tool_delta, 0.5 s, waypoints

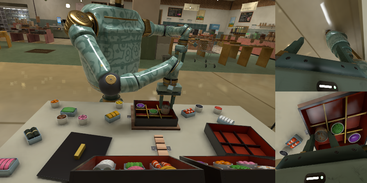R 170 375 653, 0 100 0, -100 0 -5, 43. L 320 238 1072, -1 100 0, -62 0 -78, 110. Base. Camera 447, 3 42 91, 100 -7 0

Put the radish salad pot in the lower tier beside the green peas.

R501500512500500499499 L500500500 B500500500
